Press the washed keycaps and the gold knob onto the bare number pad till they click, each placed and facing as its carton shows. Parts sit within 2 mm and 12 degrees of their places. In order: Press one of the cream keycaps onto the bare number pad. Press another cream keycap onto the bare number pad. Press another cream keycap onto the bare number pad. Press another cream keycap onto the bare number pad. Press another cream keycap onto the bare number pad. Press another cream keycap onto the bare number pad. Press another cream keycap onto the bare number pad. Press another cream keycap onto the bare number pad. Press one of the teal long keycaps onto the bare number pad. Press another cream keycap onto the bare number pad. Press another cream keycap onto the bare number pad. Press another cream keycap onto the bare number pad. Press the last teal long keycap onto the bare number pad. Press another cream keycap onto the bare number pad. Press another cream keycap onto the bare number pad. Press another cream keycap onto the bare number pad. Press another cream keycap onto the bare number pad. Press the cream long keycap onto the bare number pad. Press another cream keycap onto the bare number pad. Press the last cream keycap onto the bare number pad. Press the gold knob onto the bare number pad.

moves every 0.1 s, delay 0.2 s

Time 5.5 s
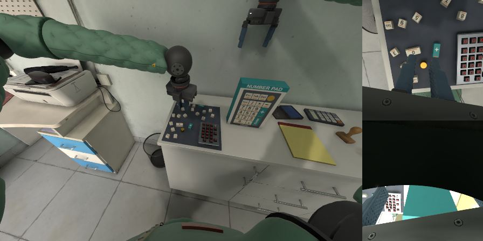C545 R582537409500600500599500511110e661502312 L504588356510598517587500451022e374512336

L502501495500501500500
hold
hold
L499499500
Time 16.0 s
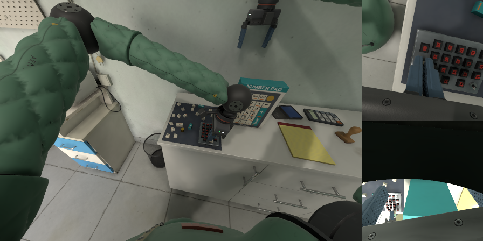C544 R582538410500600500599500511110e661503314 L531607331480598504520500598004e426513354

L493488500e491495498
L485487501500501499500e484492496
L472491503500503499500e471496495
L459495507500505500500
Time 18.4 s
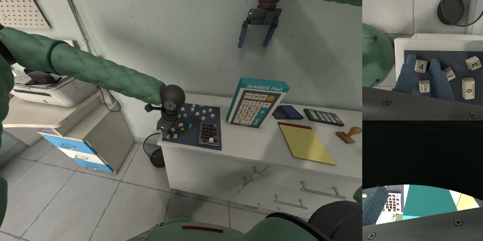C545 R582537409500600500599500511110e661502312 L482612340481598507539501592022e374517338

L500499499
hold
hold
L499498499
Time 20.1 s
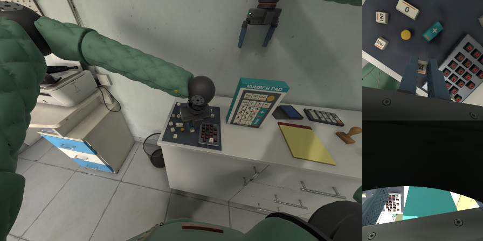C545 R582537409500600500599500511110e661502312 L515602342496598520599500517015e395513346

L519500500500517499500
L508500499500508499500
hold
hold
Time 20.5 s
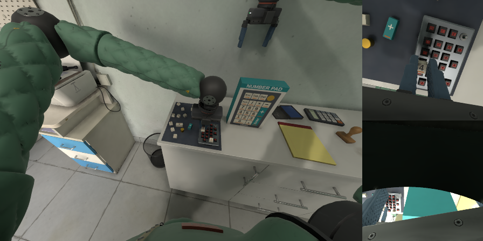C545 R581537409500600500599500511110e660502312 L526603343504598520598500482015e403515350

hold
L499505498
L499511498501500500500
L499511499
L500505499
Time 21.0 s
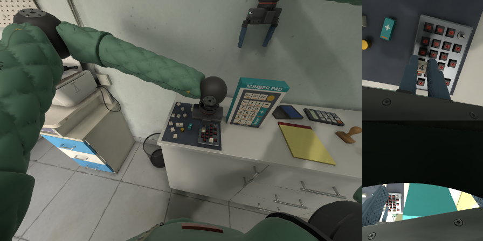C545 R582537409500600500599500511110e661502312 L526603343504598520598500481015e404516350

L499501499
L499499499500500500510
L499499499500500500505
hold
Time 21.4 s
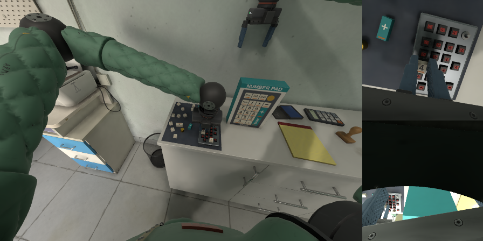C545 R582537409500600500599500511110e661502312 L526607343504598521598500481015e405518351

hold
hold
L499495499
L500491499500500500487
L500492499
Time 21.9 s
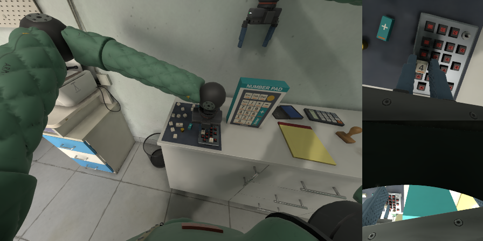C545 R582537409500600500599500511110e661502312 L526607343504598521598500481020e405518351

L499496499
hold
L499499499
L500504499
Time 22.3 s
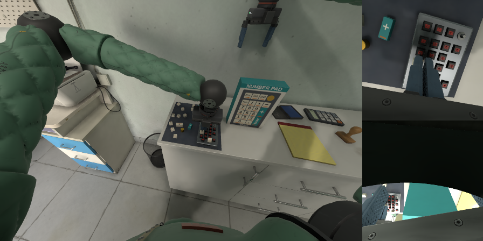C545 R582537409500600500599500511110e661502312 L526605343504598520598500481003e404517351

L500509499
L499511499
L499512499
L499513500
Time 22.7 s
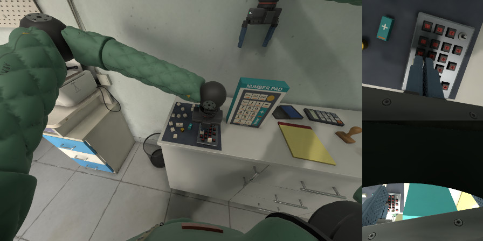C545 R582537409500600500599500511110e661502313 L526607343504598521598500481004e405518351

hold
hold
hold
L499502500e499503501
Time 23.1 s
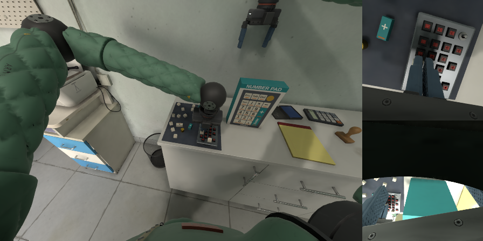C544 R582537409500600500599500511110e661502313 L527607343504598521598501480004e405519352

L497493500500500499518e496497498
L491488499
L481487498500499499500
L463491496
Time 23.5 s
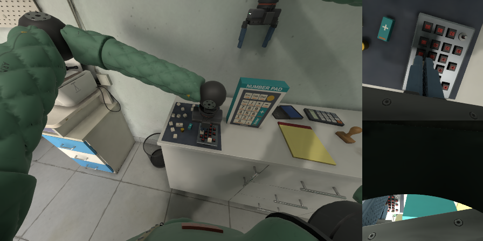C545 R582538409500600500599500511110e660502313 L526605343504598520598500480003e405517351

L448496496500498500500
L440501496500497500500e442503477
L441504497500497500500
L456509497
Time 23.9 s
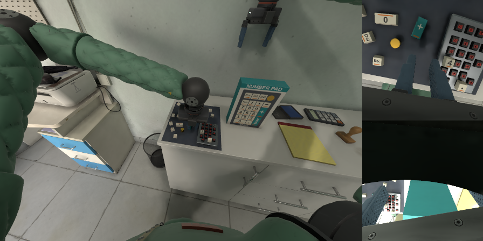C545 R581537409500600500599500511110e661502312 L510603342504598520598500483022e390516346

L472512498500499501500
L488509499
hold
hold
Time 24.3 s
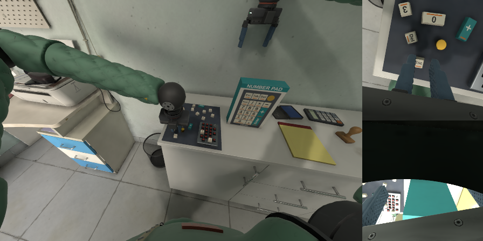C545 R582537409500600500599500511110e661502312 L494607341503598520599500485022e372519337

hold
L499506499
L499513499500499499500
L499513499
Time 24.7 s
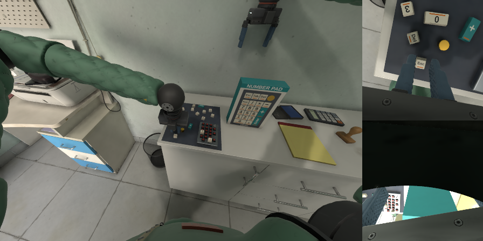C545 R582537409500600500599500511110e661502312 L494607341503598521599500485022e371519337

L499507499
L500502499
L500500499500500500489
hold
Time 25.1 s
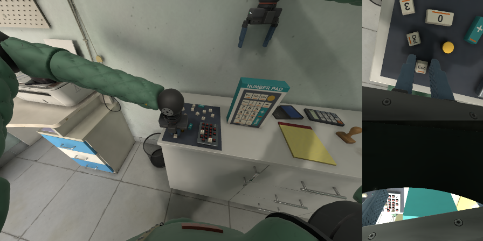C545 R582537409500600500599500511110e661502312 L494612341503598520599500486022e371522338

hold
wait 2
L499493499501500500495
L500486499e502490498
L505477501e505486499
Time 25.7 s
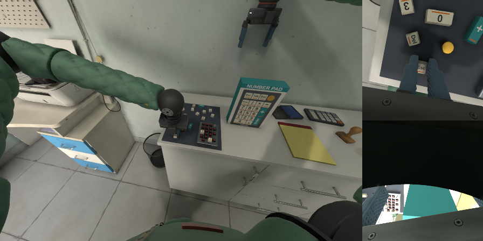C545 R582537409500600500599500511110e661502312 L494612341503598520599500486015e372523338

L513474505
L526479511499501500500
L538487517500502500500
L548495522500502500500e548501523
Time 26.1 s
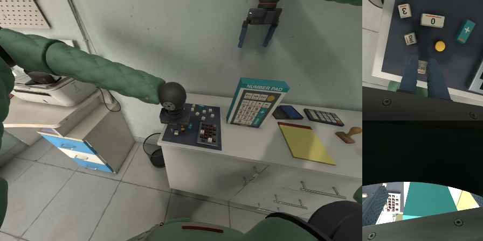C545 R582537409500600500599500511110e661502312 L496605342503598521599500486015e373517338

L553498524500502500500e553503524
L552499523500502500500e551506522
L546499519501502499500e544507517
L532500514501502499500
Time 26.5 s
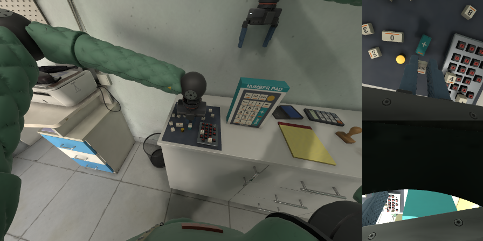C545 R582537409500600500599500511110e661502312 L514602351503598520599500483015e391516346

L519500508
L507500503
L502500500
hold
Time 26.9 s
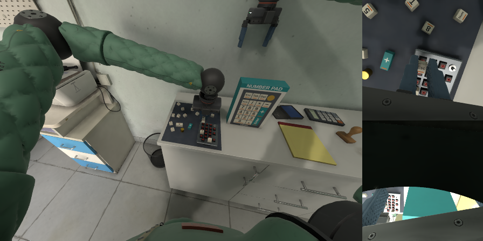C545 R581537409500600500599500511110e660502312 L528602357504598520598500481015e404517350

hold
L498505499500502500500
L497511500500504500500
L497511500
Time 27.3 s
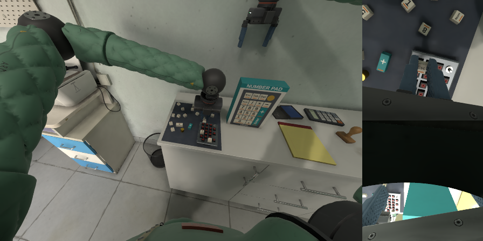C545 R582537409500600500599500511110e661502312 L529603358504598520598500481015e405517351

L498505499
L499501498
L500500499501500500510
L500500499500500500505
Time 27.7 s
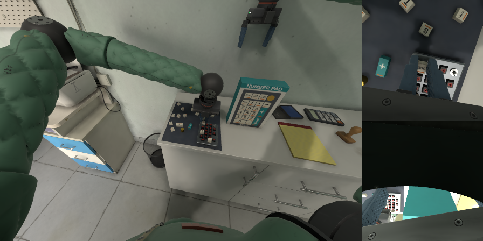C545 R582537409500600500599500511110e661502312 L528607358505598520597500477015e404520351

hold
hold
L499498499
L499494499
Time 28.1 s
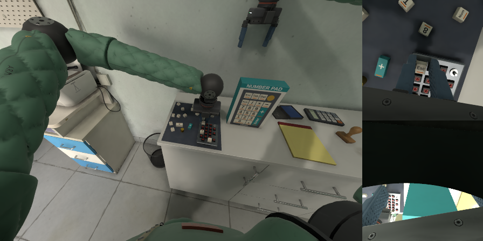C545 R582537409500600500599500511110e661502312 L529607358505598520597500478020e404520351

L499491499501500500487
L499492499
L500497498500500500500
L500503499
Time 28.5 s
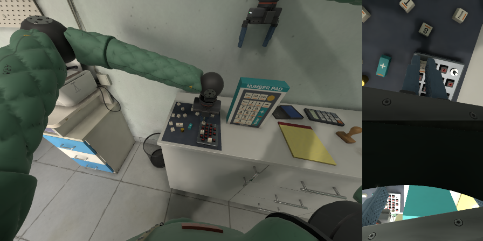C545 R582537409500600500599500511110e661502312 L528605358505598520597500478003e404519351

L499508499
L499511499
L499513499
L499514499
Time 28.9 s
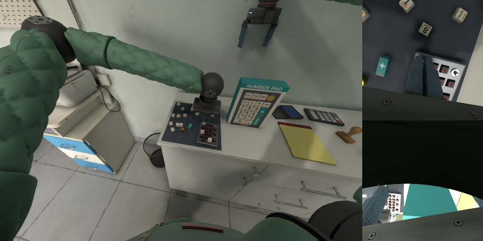C545 R582537409500600500599500511110e661502312 L529606358505598520597500478003e404520351

L499513499
hold
hold
L499503499
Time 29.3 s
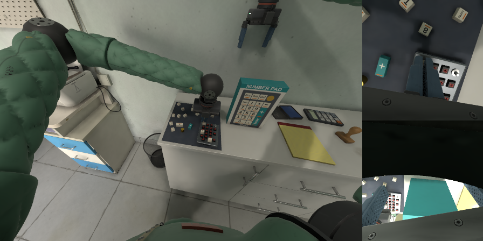C544 R582537409500600500599500511110e661503313 L529607359505598521597500478003e405520352

L499493500500500500518
L500489506500499500500
L502487514500497500500e504495500
L505491528500494500500
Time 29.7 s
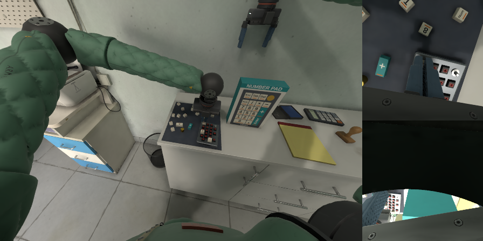C545 R582538409500600500599500511110e661502313 L529606358505598520597500477004e404520351

L507495542501492500500
L508501550501490500500
L507505549500490500500
L506509538500493500500
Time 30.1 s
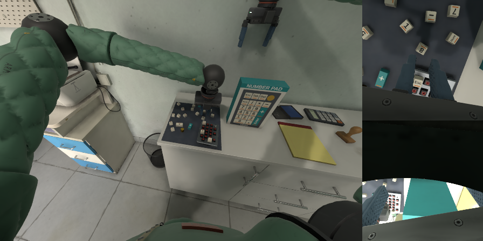C545 R582537409500600500599500511110e661502312 L531603369503598520599500485021e406518352

L503511523501496500500
L501507509501498500500
hold
hold
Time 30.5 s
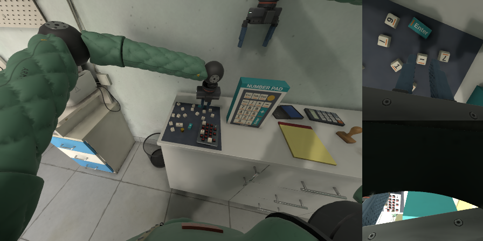C545 R581537409500600500599500511110e660502312 L533607385501598520600500495021e411523353

hold
L499506500
L499513500
L499513499
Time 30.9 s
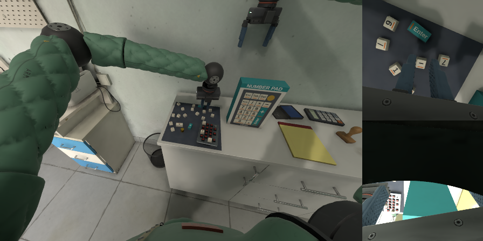C545 R582537409500600500599500511110e661502312 L533607386500598521600501496021e412523354

L500507498
hold
L499500499500500499490
hold
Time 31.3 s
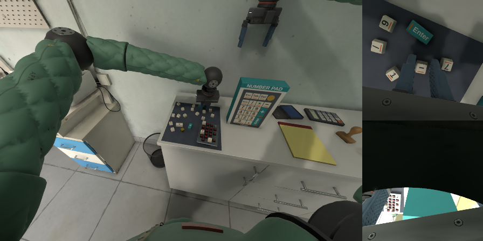C545 R581537409500600500599500511110e661502312 L533612386500598521600500496021e412526354

hold
hold
L499498499500500500495
L499493499
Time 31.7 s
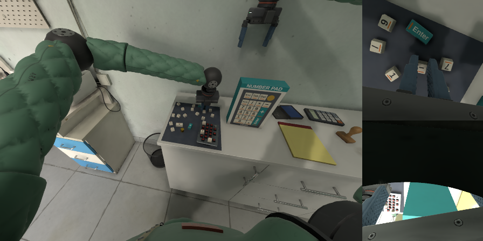C545 R582537409500600500599500511110e661502312 L533612386501598521600500496015e411526354

L500486498e504495500
L501477493e505489499
L503472485501502500500
L505478472500504500500
L507487460500506500500
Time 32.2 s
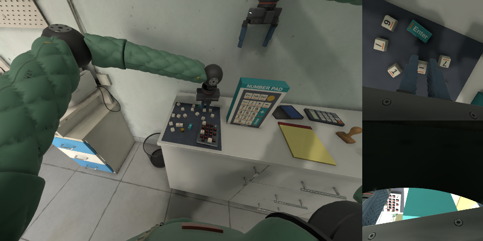C545 R582537409500600500599500511110e661502312 L533608385501598521600500496015e412523354

L509495449500507500500
L511498443500508500500
L511499444499508500500e514498502
L509500452499507500500
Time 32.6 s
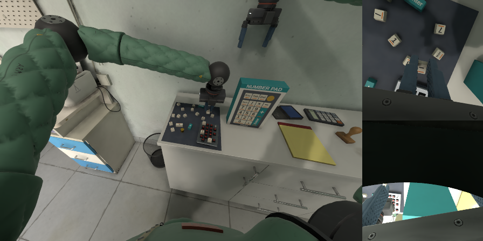C545 R582538409500600500599500511110e661502312 L536602371503598521599500488015e412519353

L506500466500505500500
L504501479500503500500
L501500489
hold
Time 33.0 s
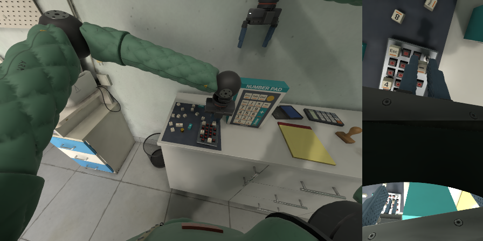C545 R581538409500600500599500511110e660502312 L541603350505598521598500478015e417517353

hold
hold
L501505499500502500500
L502511498500504500500
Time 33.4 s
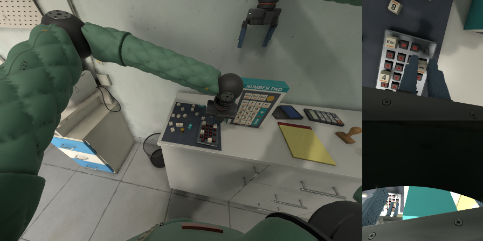C545 R581538409500600500599500511110e660502312 L541603349505598520597500478015e417517353

L502511498
L500506499
hold
L499500499500500500510
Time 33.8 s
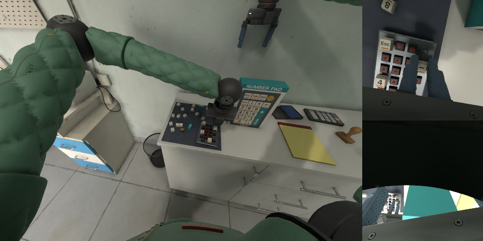C545 R581538409500600500599500511110e660502312 L542607349505598520597500474015e418519354

L500499499500500500505
hold
hold
L499499499
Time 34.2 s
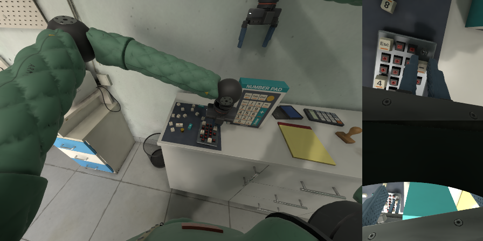C545 R581538409500600500599500511110e661502312 L542607349505598520597500474024e419520354

hold
hold
hold
L499498499
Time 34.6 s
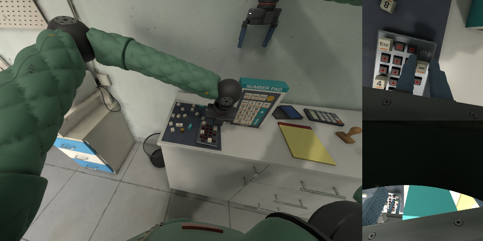C545 R581538409500600500599500511110e660502312 L542607349505598520597500474020e418520354

L499494499
L500491499501500500487
L500492499
L499496499500500500500
hold
L499500499
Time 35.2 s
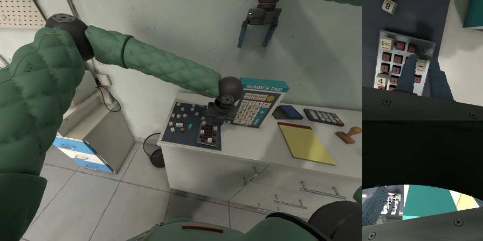C545 R581538409500600500599500511110e661502312 L542605349505598521597500474018e419518354

L500504499
L500508499
L499511499
L499513499
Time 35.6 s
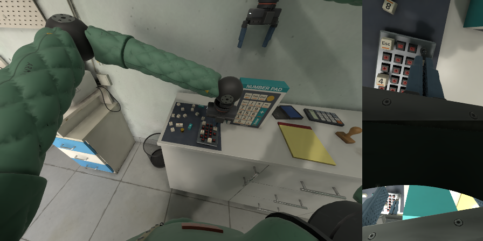C545 R581538409500600500599500511110e661502312 L542606349505598520597500474003e418519354

L499513499
L499513499
hold
hold
